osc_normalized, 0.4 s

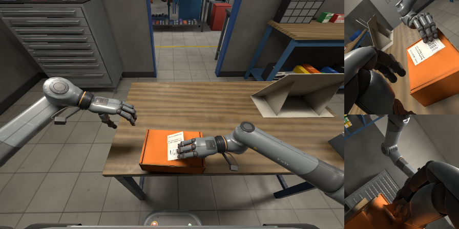R 348 -36 903, 10 79 -61, -29 61 74, 0, tips 17 41 123, 24 54 124, 6 52 124, -13 48 120. L 447 196 973, 2 -26 -97, -11 96 -26, 66, tips 17 -6 124, 27 -88 125, 6 -88 125, -16 -88 121. Base. Head 0 49. Camera 128 0 1390, 66 0 -75, 0 -100 0

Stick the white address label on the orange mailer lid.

[-0.005, -0.003, -0.006, 0.001, -0.001, -0.028, 1.00, 0.000, 0.000, 0.000, 0.000, 0.000, 0.000, 0.000, 0.000, 0.000, 0.000, 0.000, 0.000, -0.014, -0.122, -0.045, 0.055, 0.001, -0.042, -0.23, -0.001, -0.030, 0.000, 0.000, 0.029, 0.000, 0.000, 0.034, 0.000, 0.000, 0.030, 0.000, 0.000, 0.000, 0.002, 0.000, 0.000]
